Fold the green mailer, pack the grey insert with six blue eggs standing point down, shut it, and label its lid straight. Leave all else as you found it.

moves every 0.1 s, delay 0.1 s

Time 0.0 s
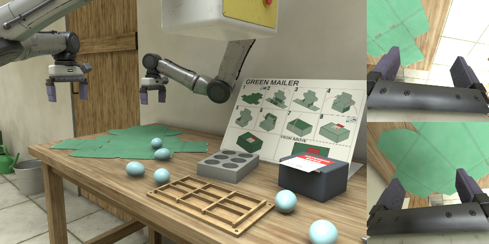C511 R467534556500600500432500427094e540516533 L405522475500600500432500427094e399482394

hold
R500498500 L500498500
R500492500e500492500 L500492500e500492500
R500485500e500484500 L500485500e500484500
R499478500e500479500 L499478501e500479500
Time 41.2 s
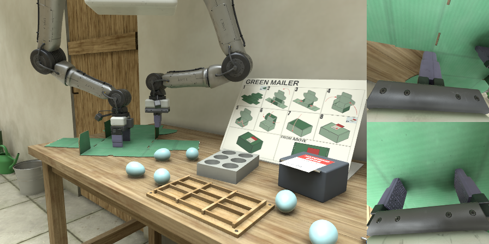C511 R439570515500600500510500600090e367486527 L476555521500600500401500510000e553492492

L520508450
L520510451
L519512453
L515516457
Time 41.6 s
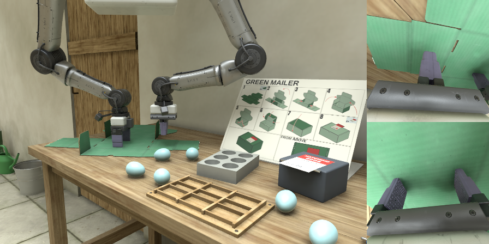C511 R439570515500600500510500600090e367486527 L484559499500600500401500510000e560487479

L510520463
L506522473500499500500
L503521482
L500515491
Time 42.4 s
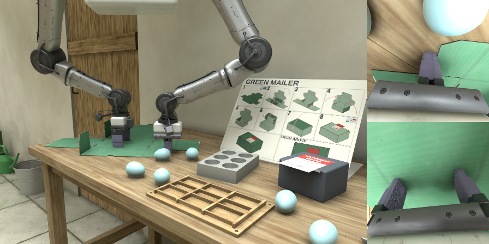C511 R439570515500600500510500600090e367486527 L487571483500600500400500509000e558486474

L497494501
L497489501
L495485501
L493483501
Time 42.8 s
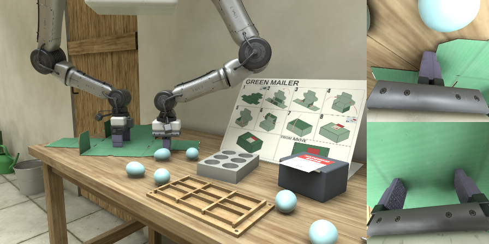C511 R439570515500600500510500600090e367486527 L486568483500600500400501509000e558486473

L492483502
L490484502
L488486502
L486487502
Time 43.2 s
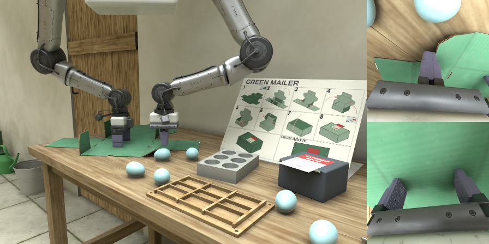C511 R439570515500600500510500600090e367486527 L482560484501600500400501509000e558486472

L483489502
L479492503
L473494503
L471498503
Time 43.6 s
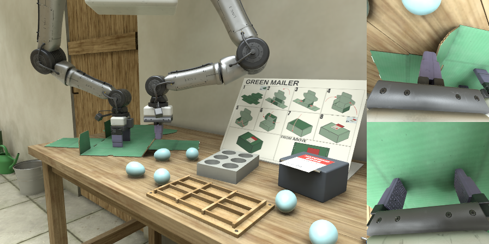C511 R439570515500600500510500600090e367486527 L476557484500600500400500509000e552489471

L471500503
L472506503
L475511503
L480517502
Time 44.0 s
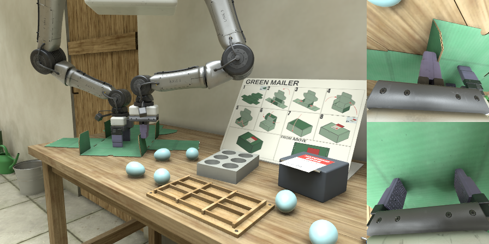C511 R439570515500600500510500600090e367486527 L463558486500600500400500509000e540493472

L485520501
L490521501
L495520501
L499515500
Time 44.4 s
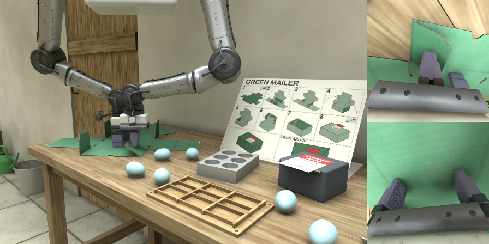C511 R439570515500600500510500600090e367486527 L456566486500600500400500509000e533495474

L501508500
L501504500
hold
hold
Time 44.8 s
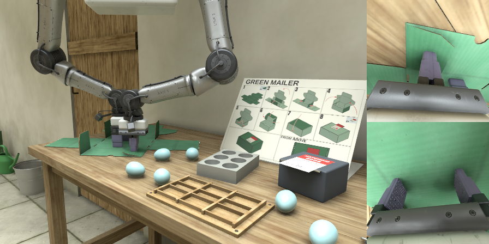C511 R439570515500600500510500600090e367486527 L456569486500600500400500509000e532495474

L503496500
L506489499
L511479499
L517472498500499500500
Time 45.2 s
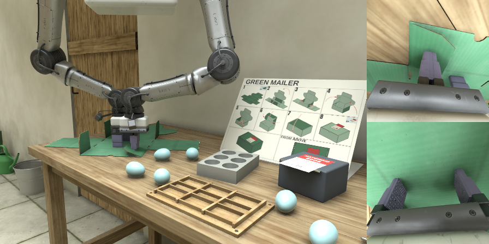C511 R439570515500600500510500600090e367486527 L458564486500600500400500509000e536494473

L521471495500493500500
L522473492500485499500
L516477487500471499500
L508483483500459500500
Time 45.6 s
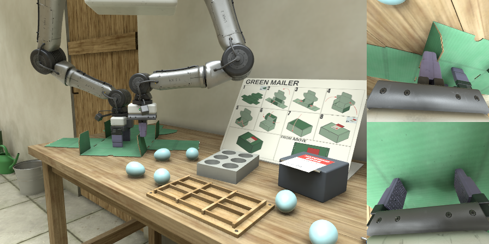C511 R439570515500600500510500600090e367486527 L466552482500600500401500485000e546492475

L501490482500453500500
L498495482500452500500
L497498482500451500500
L497501483500452500500
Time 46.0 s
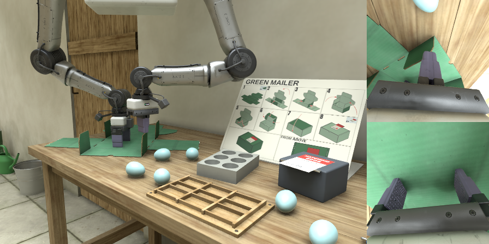C511 R439570515500600500510500600090e367486527 L466549474500600500436500423000e547494486

L497504485500456500500
L498507487499462499500
L499514492499474499500
L500522497500486500500
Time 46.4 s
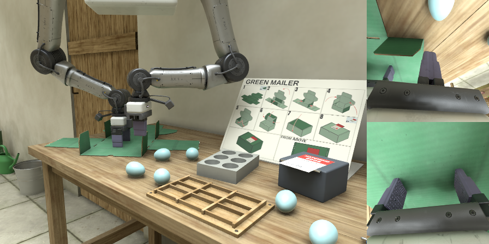C511 R439570515500600500510500600090e367486527 L464553469500600500486500401000e542496494

L501525500
L501523503500499500500
L501516505
L501508507
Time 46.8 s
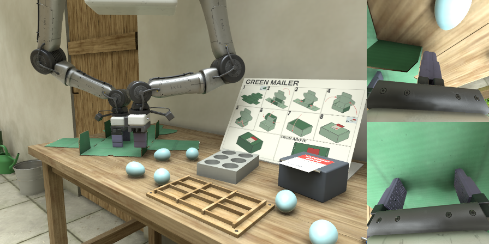C511 R439570515500600500510500600090e367486527 L464562470500600500491500400000e540497496

L502502506
L502497505
L502492507
L502489508
